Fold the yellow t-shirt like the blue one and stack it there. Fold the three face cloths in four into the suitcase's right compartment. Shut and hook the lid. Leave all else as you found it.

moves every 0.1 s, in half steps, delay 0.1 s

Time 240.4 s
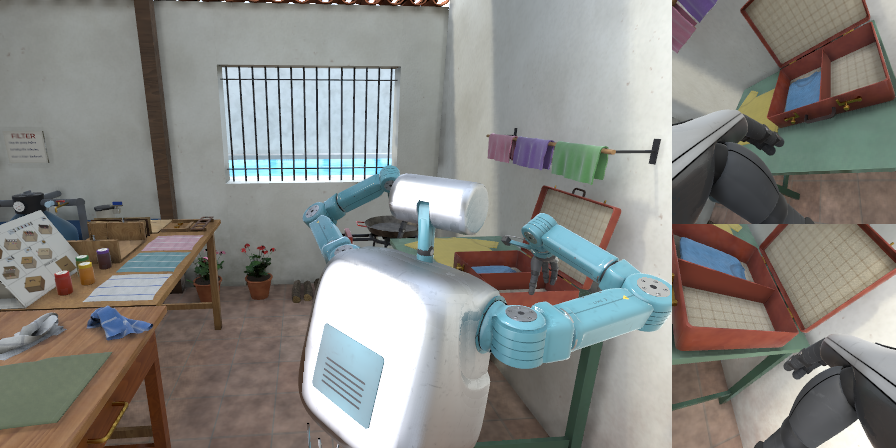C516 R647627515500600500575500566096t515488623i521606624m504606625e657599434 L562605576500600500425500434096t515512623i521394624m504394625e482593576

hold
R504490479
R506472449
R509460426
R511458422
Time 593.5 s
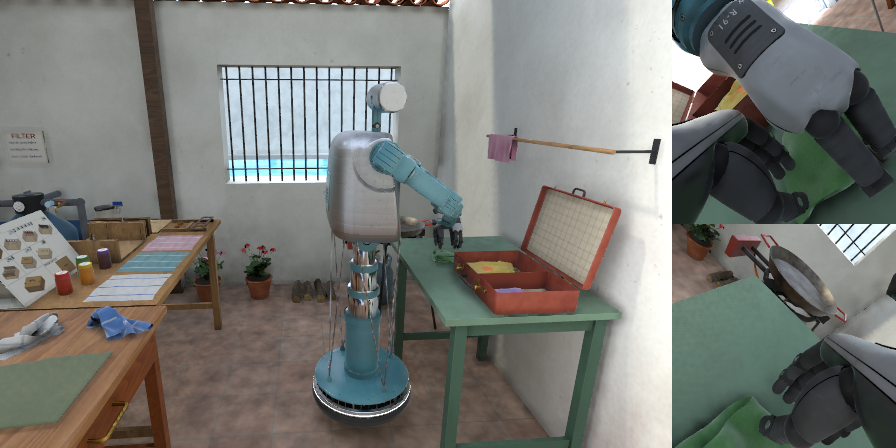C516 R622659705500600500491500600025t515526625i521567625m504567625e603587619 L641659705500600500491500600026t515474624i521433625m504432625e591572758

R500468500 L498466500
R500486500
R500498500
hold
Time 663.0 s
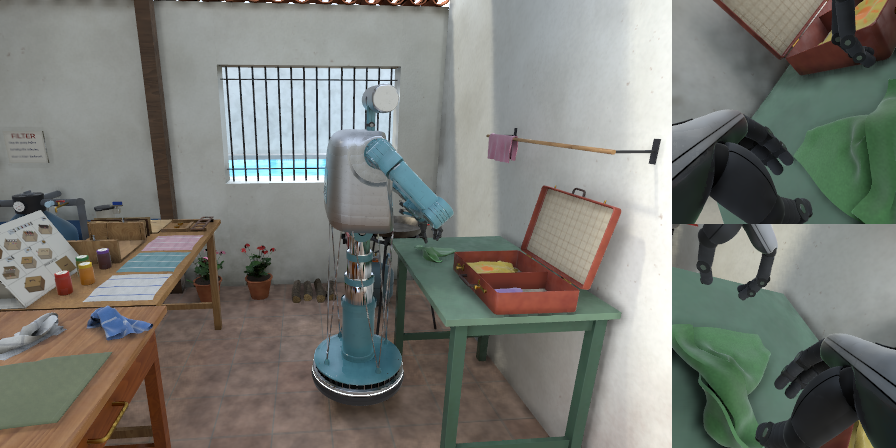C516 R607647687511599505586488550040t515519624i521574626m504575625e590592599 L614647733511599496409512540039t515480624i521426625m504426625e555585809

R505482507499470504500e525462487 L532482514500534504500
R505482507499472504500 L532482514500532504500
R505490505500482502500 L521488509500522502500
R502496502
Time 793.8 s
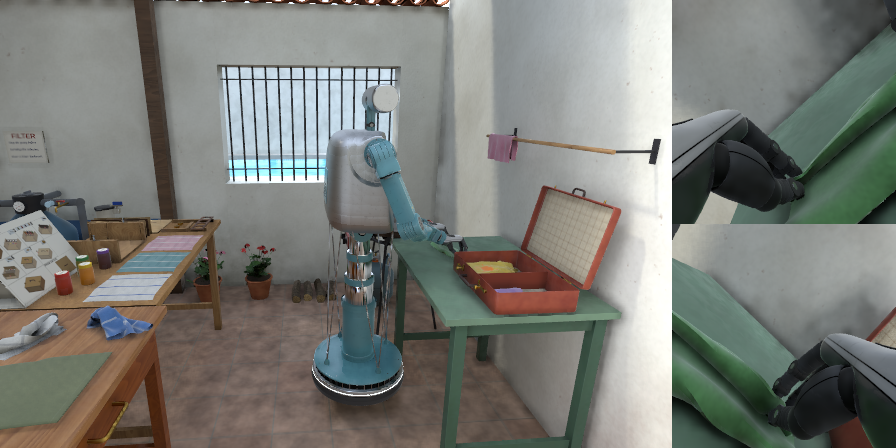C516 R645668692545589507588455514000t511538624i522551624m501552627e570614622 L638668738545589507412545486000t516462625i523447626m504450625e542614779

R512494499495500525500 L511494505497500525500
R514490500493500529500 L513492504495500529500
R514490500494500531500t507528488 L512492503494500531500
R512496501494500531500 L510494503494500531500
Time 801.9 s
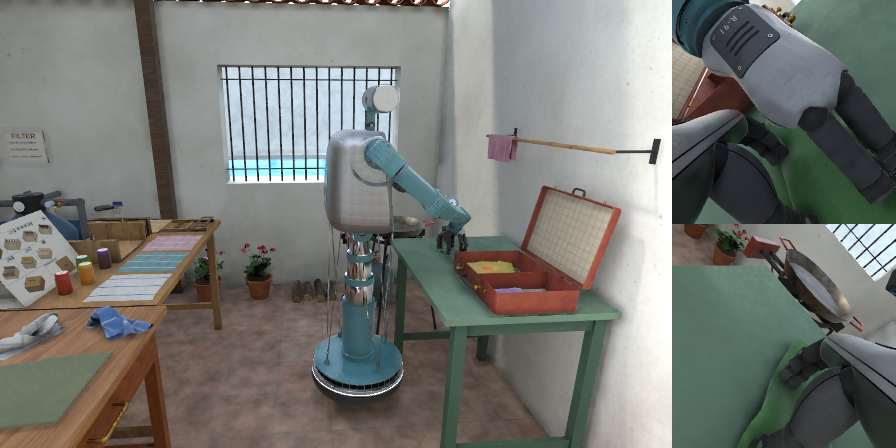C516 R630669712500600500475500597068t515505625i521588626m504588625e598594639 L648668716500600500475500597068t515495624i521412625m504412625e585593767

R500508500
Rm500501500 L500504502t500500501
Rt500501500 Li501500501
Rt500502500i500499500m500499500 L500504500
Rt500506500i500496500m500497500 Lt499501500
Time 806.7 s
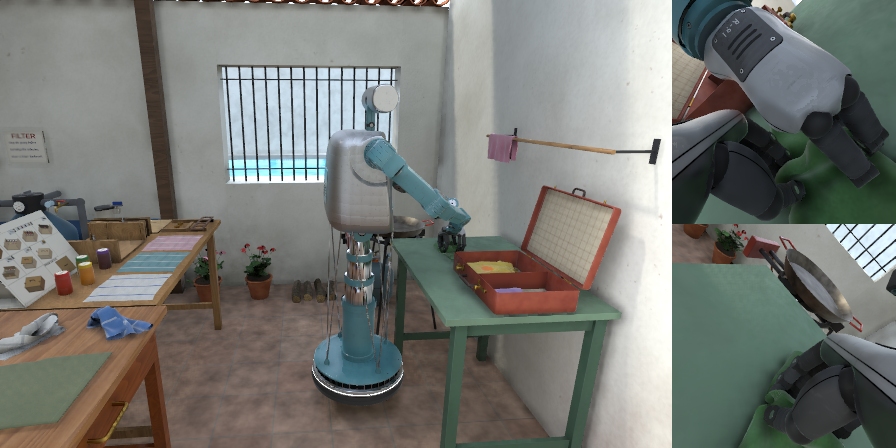C516 R631670713500600501475499597009t516537623i522560625m504561625e597594640 L648669716501600499475501597009t517464623i522439625m504440625e585594767

R500494496 L500496502
R498488496 L500490502
R498482498m500490496 L500484502
R498478500t502522491 L502478502
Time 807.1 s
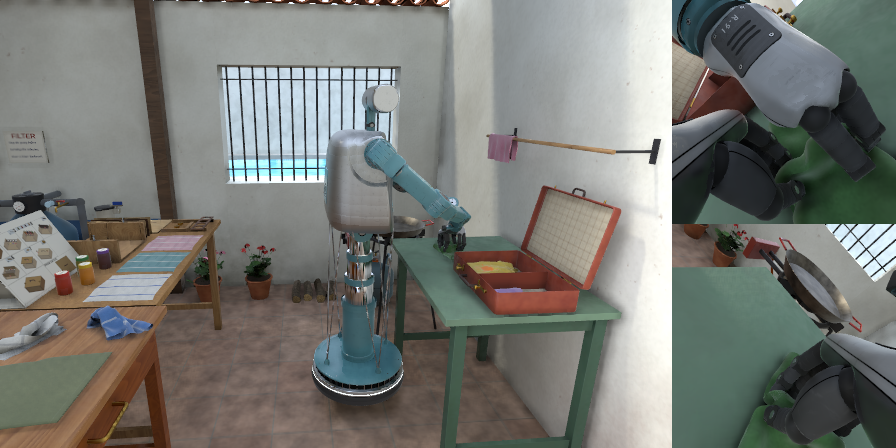C516 R630668712500600500475500597008t516537623i522560625m504560625e598594638 L648667716500600500475500597008t517463623i522439625m504440625e585593768

R500474500 L502474500
R500470500 L502472500
R500466500 L502468500
R500464500 L502464500
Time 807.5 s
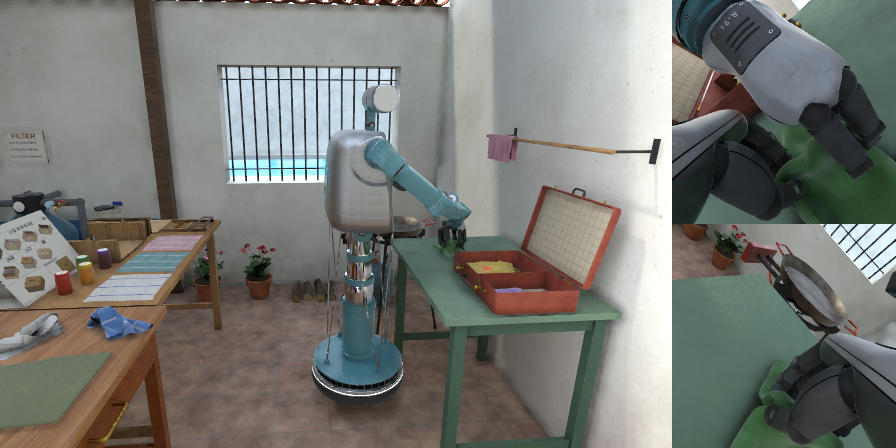C516 R630662712500600500475500597008t516537623i522560625m504560625e600592635 L648662716500600500475500597008t518463623i522439625m504440625e585592771

R498460500 L502460500
R498458500 L500458500
R500458500m501490496 L500458500
R500458502 L502458500
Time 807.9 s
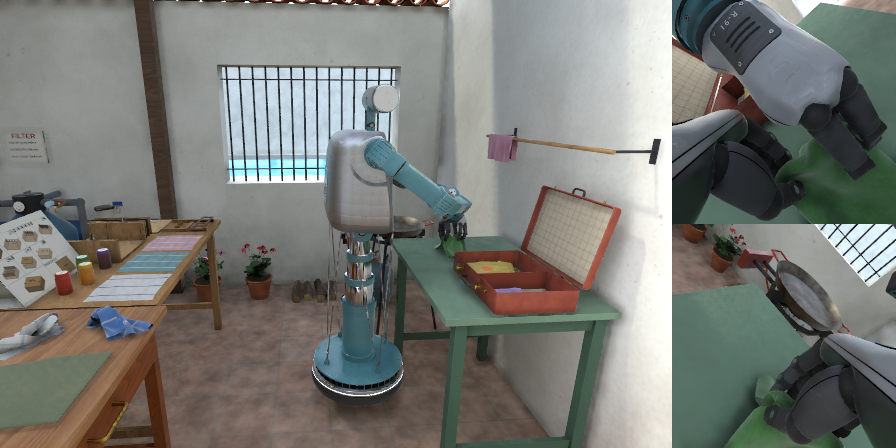C516 R630653712500600500475500597008t516537623i522560625m504560625e602590631 L648653716500600500475500597008t518463623i522439625m504440625e586590775

R500460500 L502460500
R500462500m500490496 L502464500
R498470500e511484493 L500470500
R500480500 L502478500
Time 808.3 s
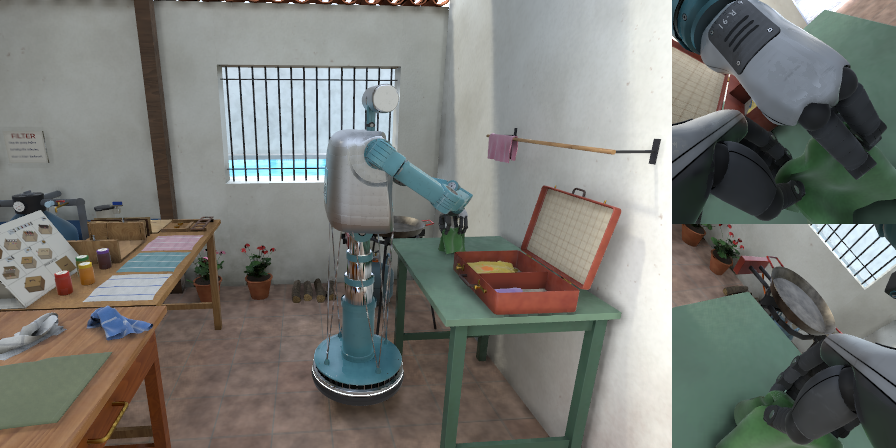C516 R630645712500600500475500597008t516536623i522560625m505560625e604587629 L649645716500600500475500597008t518463623i522439625m504440625e586587778

R500490500 L502488502
hold
L500500500
hold
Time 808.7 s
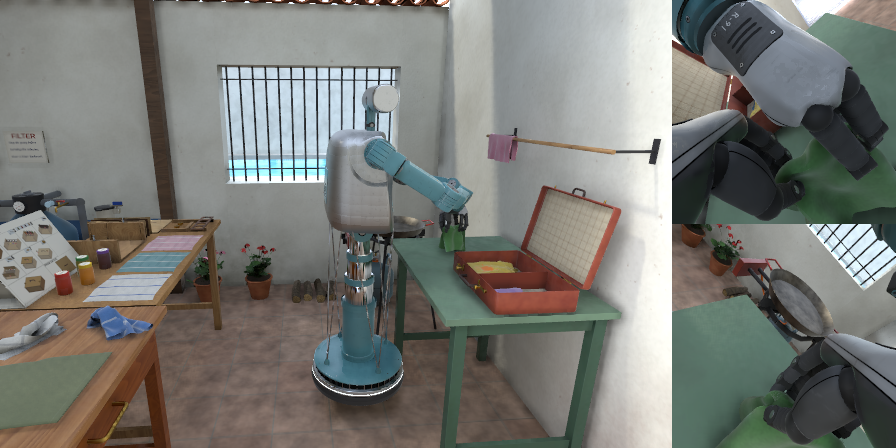C516 R630643712500600500475500597008t516536623i522560625m504560625e605585628 L649643716500600500475500597008t518463623i522439625m504440625e587586779

hold
hold
hold
R502476498500504502500 L503478496500504500500
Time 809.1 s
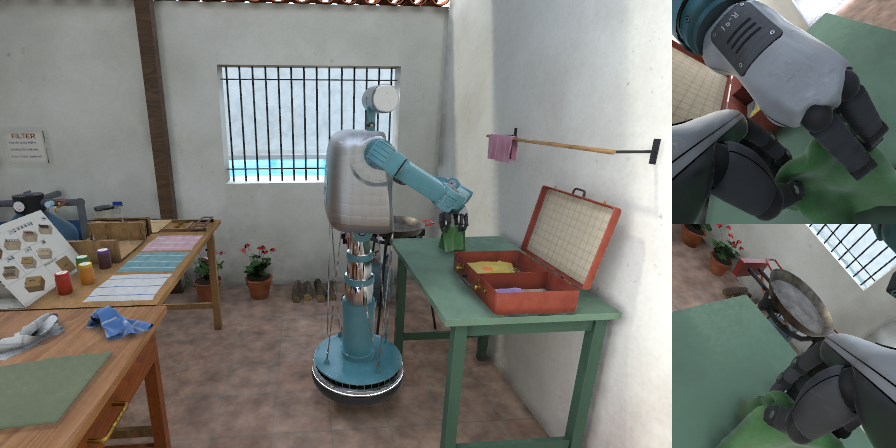C516 R630643712500600500475500597008t516536623i522560625m504560625e605585628 L649643716500600500475500597008t518463623i522439625m504440625e587586779

R506452497500510502500 L507454491500510500500
R508440497500512500500 L511442489500512500500e524466497
R508442497500510500500 L509442489500512502500
R508442499500510500500 L509442491500512502500
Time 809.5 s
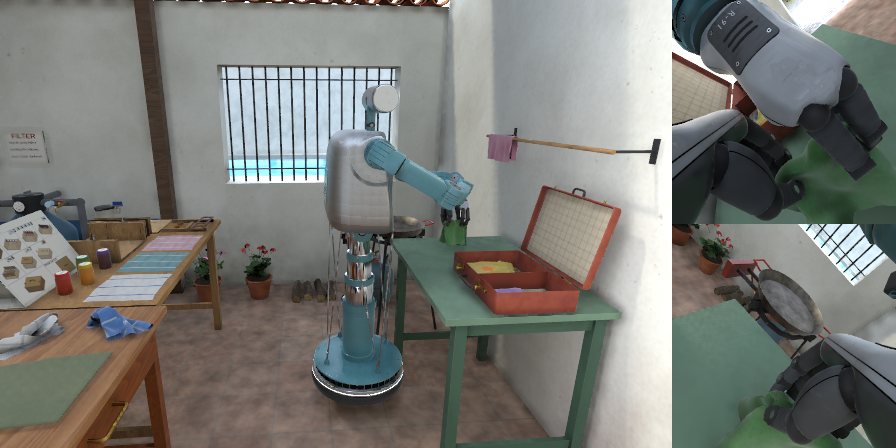C516 R632634711500600500481500598008t516536623i522560625m504560625e606582626 L650634714500600500481500598008t518463623i522439625m504440625e589582779

R508442499500512500500 L509442489500512500500
R510442497500512500500 L509442489500512500500
R508448497500510500500 L509448489500510500500
R506466499500506500500 L505468493500506500500
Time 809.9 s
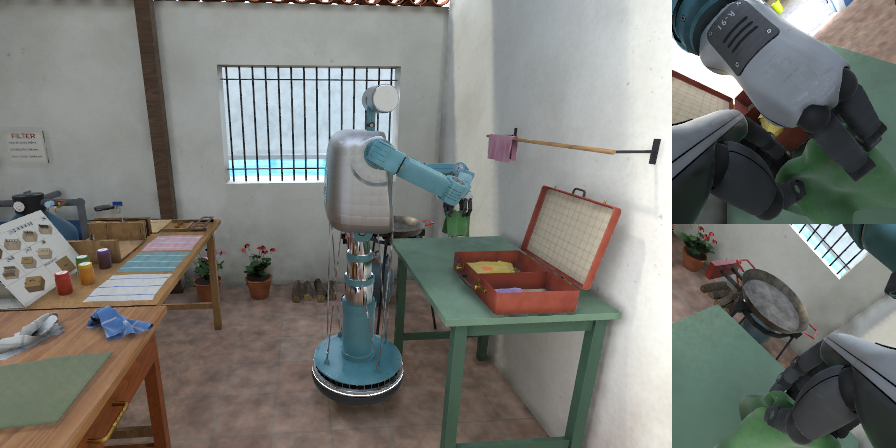C516 R633622711500600500489500599008t515536623i522560625m505560625e609577623 L652622712500600500489500599008t518463623i522439625m504441625e594576777

R502488500 L502488498
hold
hold
hold
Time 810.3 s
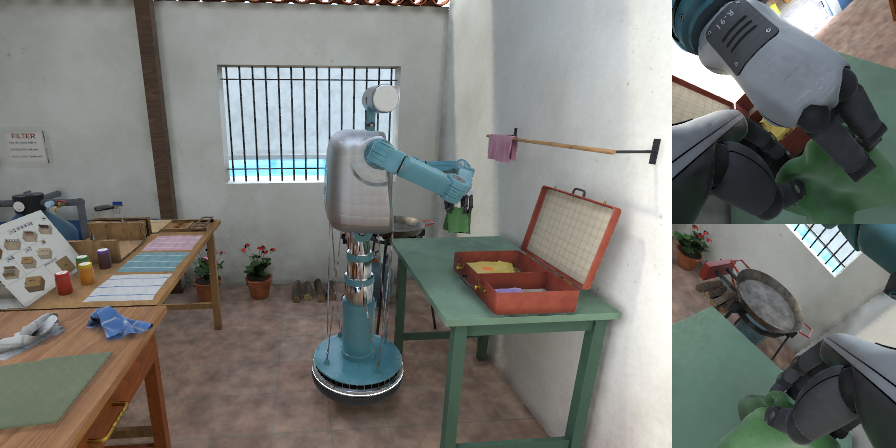C516 R634619711500600500491500600008t515536623i522560625m505560625e609575622 L652619712500600500491500600008t519463623i522439625m504441625e595574776

hold
B500497500
B500491500
B500483500
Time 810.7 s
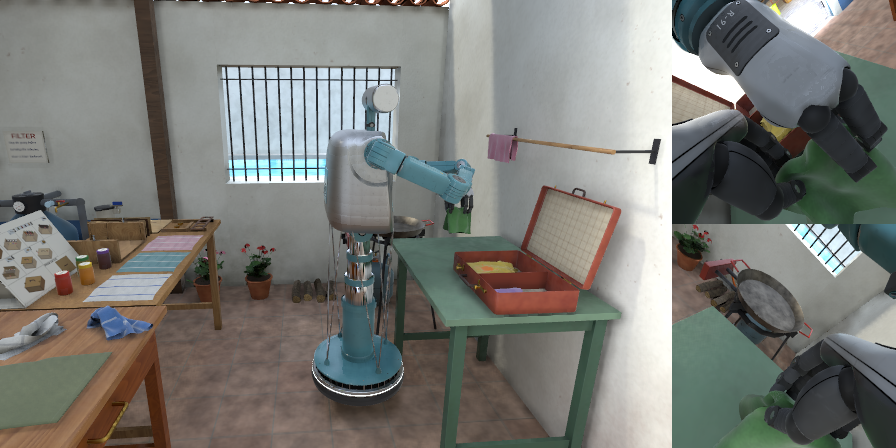C516 R634619710500600500491500600008t515536623i522560625m505560625e609575622 L652619711500600500491500600008t519463623i522439625m504441625e595574775

B500475500
B499467500
B499460500
B500454500
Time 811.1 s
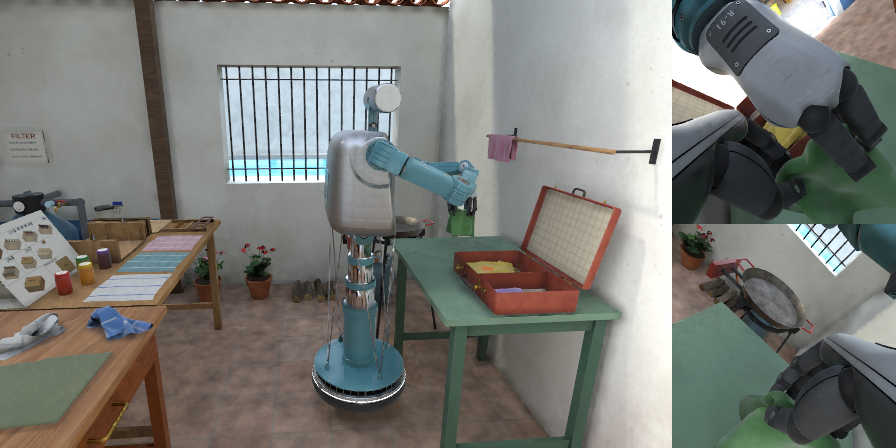C516 R635619698500600500491500600008t515536623i522560625m505560625e610575612 L653619699500600500491500600008t519463623i522439625m504441625e596574765

B500449500
B499444500
B499440500
B499436500
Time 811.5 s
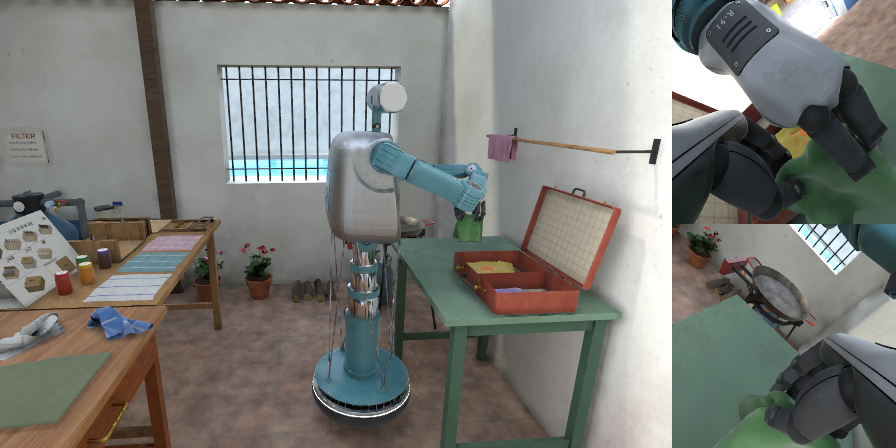C516 R637619675500600500491500600008t515536623i522560625m505560625e612575590 L655619676500600500491500600008t519463623i522439625m504441625e597574743

B499433500
B499431500
B500430500
B500430500
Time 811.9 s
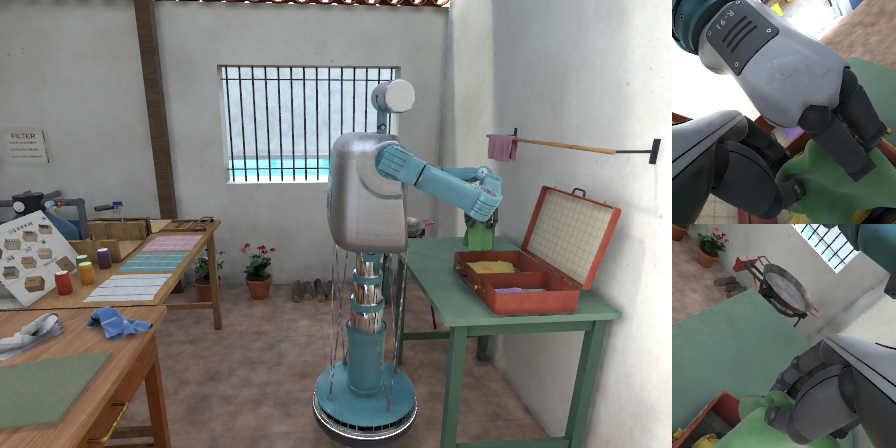C516 R639619645500600500491500600008t515536623i522560625m505560625e614575560 L657619646500600500491500600008t519463623i522439625m504441625e600574714

B499431500
B499432500
B499434500
B499438500
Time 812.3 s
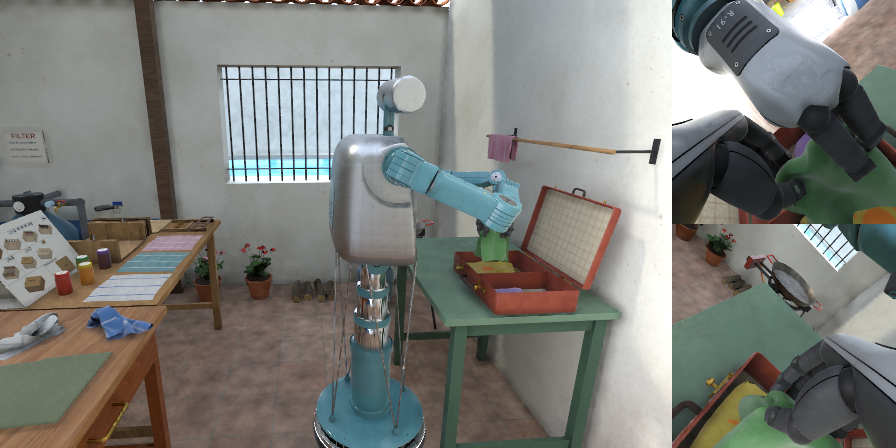C516 R641619614500600500491500600008t515536623i522560625m505560625e617575529 L660619615500600500491500600008t519463623i522439625m504441625e602574683

B499442500
B499446500
B500451500
B500458499
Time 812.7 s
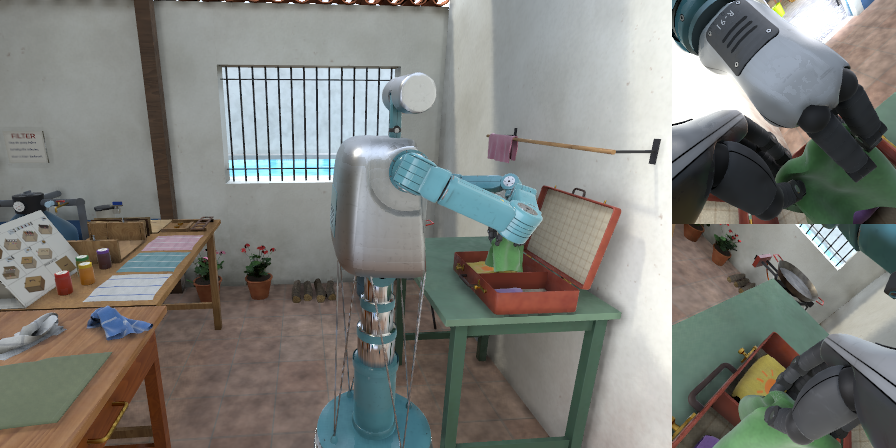C516 R643619589500600501491499600008t515536623i522560625m505560625e619575503 L662619590500600500491500600008t519463623i522439625m504441625e604574657

B500465499
B499471500
B499478501
B500486500
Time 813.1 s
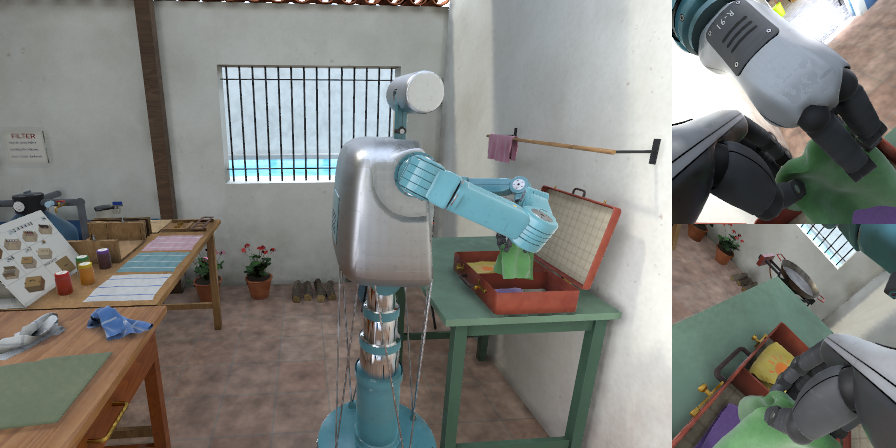C516 R645619574500600501491499600008t515536623i522560625m505560625e620575487 L663619575500600500491500600008t519463623i522439625m504441625e606574640

B500494500
R500500504
hold
hold
